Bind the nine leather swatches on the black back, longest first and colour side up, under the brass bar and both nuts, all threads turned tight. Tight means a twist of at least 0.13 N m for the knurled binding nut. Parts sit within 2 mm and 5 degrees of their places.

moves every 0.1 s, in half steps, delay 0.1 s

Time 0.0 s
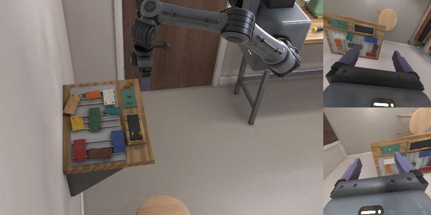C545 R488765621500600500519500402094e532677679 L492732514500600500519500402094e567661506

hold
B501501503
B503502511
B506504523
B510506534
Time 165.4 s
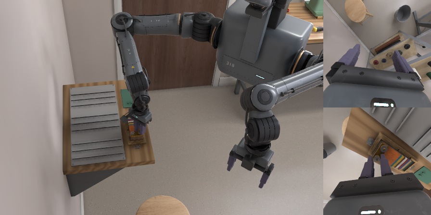C545 R488817525500600500408500540022e467720588 L573732409500600500583500444094e632661457

R500500500500384500500
R500500500500384500500e500490498
R500500500500384498500
R500508500500392498500
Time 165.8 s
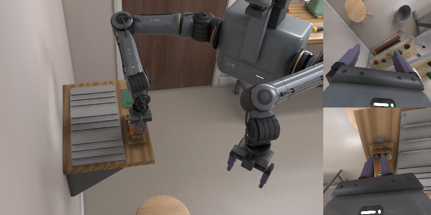C545 R488817525500600500411500454022e467718588 L573732409500600500583500445094e632661457

R500514500500408500493
R502510500500444500500
R504510498
hold
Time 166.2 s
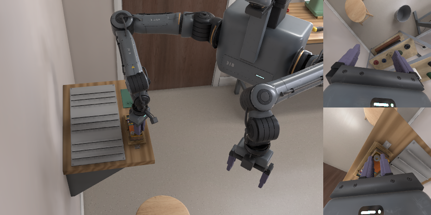C545 R488819525500600500448500414020e467718587 L573732409500600500583500444094e633661457

R500500500500506500500
R500502500500540500500e500498498
R500502500500578500497
R500502500500602500500
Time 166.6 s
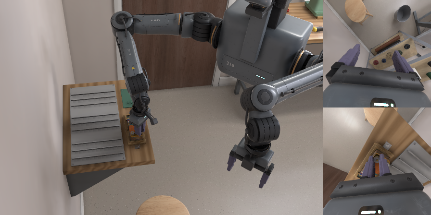C545 R488819525500600500432500426017e467718587 L573732409500600500583500445094e632661457

R500502500500614500500
R500502500500618502500e500506500
R500502500500618502500
R500502500500618500500
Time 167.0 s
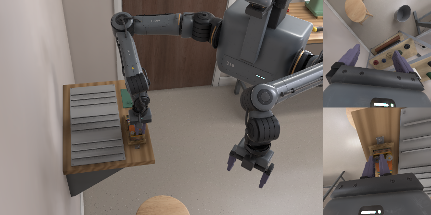C545 R488819525500600500400500502017e467720588 L573732409500600500583500445094e632661457

R500502500500620500500
R500502500500620500500e500504502
R500502500500620500500
R500502500500620502500
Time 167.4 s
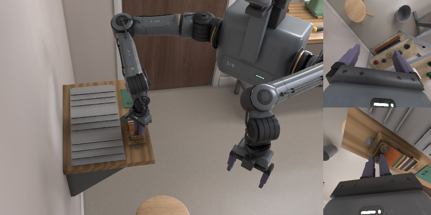C545 R488819525500600500448500586017e467722588 L573732409500600500583500445094e632661457

R500502500500618502500
R500502500500618500500
R500502500500618500500e500502500
R500502500500618500500
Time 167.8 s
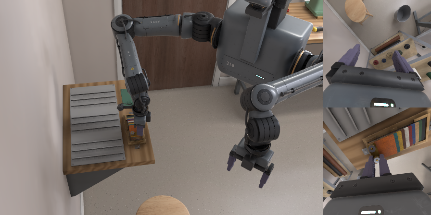C545 R488819525500600500523500597017e467723589 L573732409500600500583500445094e632661457

R500502500500618500500
R500502500500618500500
R500502500500618500500
R500502500500618500500e500504502
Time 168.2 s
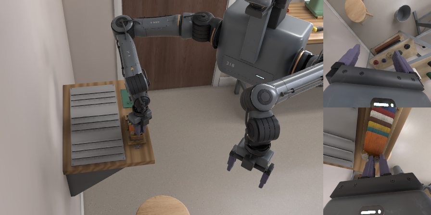C545 R488819525500600500594500533017e468725590 L573732409500600500583500445094e632661457

R500502500500618500500
R500502500500618500500
R500502500500616500500e500502502
R500502500500608500500
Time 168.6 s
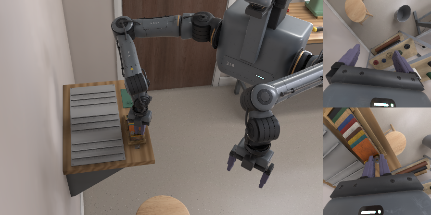C545 R488819525500600500585500448017e468726590 L573732409500600500583500445094e632661457

R500502500500594500500
R500502500500556500500
R500502500500520500500
hold
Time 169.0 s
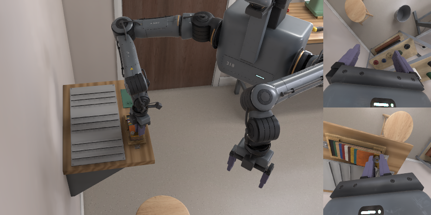C545 R488819525500600500555500416017e468727590 L573732409500600500583500444094e632661457

hold
R500502500500498500505
hold
hold
R500502500500500500500
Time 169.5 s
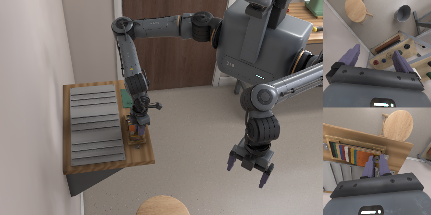C545 R488820525500600500554500416022e468727590 L573732409500600500583500445094e632661457

R500498500500494500500
R500492500500460500500
R500486500500424500500
R500490500500400500500
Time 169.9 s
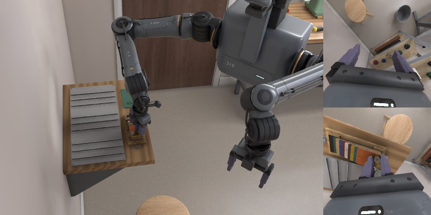C545 R488818525500600500576500435022e468726590 L573732409500600500583500445094e632661457

R500496500500388500500e498486498
R500500500500384500500
R500500500500382500500
R502502500500382500500
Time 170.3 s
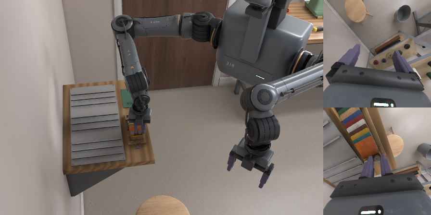C545 R488818525500600500596500528022e467724590 L573732409500600500583500445094e632661458

R500500500500384500500
R500500500500384500500e499490494
R500500500500382500500
R500500500500382500500
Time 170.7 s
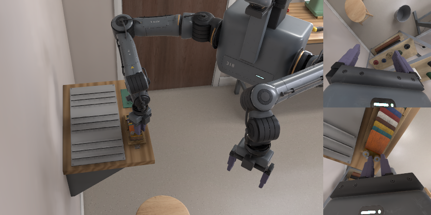C545 R488818525500600500539500592022e467723589 L573732409500600500583500445094e632661457

R500500500500384500500
R500500500500382500500e500492496
R500500500500382500500
R500500500500384500500
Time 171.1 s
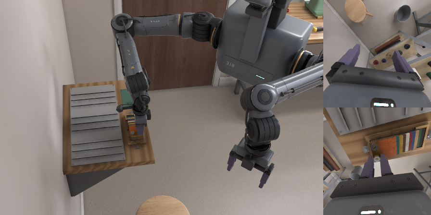C545 R488818525500600500453500588022e467722589 L573732409500600500583500445094e632661457

R500500502500384500500e500490496
R500500500500384500500
R498500498500382500500
R500500500500382500500
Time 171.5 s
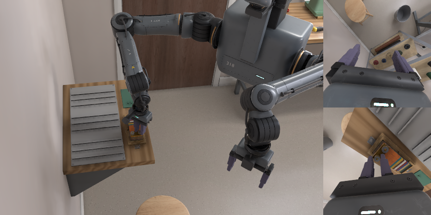C545 R488818525500600500405500530022e467720588 L573732409500600500583500445094e632661457

R500500500500384500500e500490496
R500500500500384500500
R498500500500384498500
R500506500500392498500
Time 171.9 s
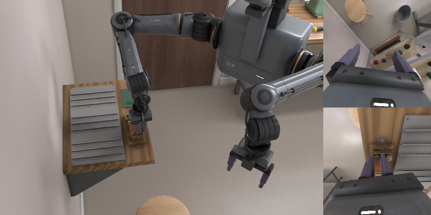C545 R488818525500600500422500437022e467719588 L573732409500600500583500445094e632661457

R500512500500408500493e499494494
R502512500500444500500
hold
R506512497500496498500
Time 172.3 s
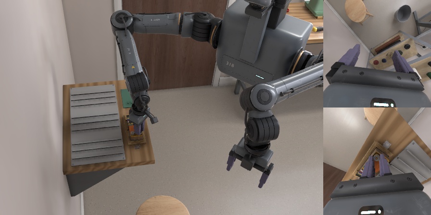C545 R487818525499600500448499415018e467717587 L573732409500600500583500444094e632661457

R506512497500506498500
R508512497500540496500
R506512497500578496500
R502506498500602498496
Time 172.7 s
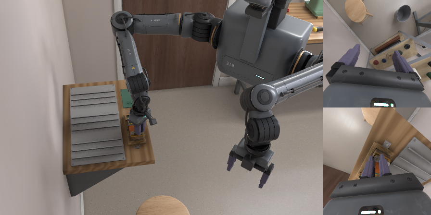C545 R488819525500600500426500433018e467719587 L573732409500600500583500445094e632661457

R502504498500616500500
R502504498498620502500e500506502
R500504496498620502500
R500504496500620500500
